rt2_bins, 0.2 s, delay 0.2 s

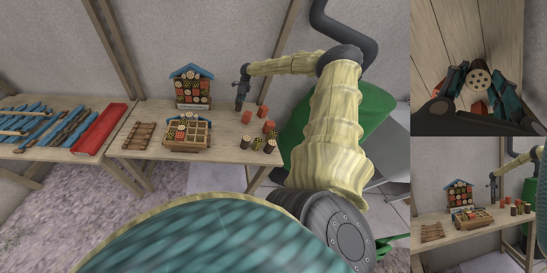R 799 -665 117, 0 0 -100, 55 -84 0, 50. Head -26 49. Camera 120 -38 736, 58 -28 -76, -44 -90 0

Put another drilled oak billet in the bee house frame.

0 130 164 138 128 127 135 164 128 128
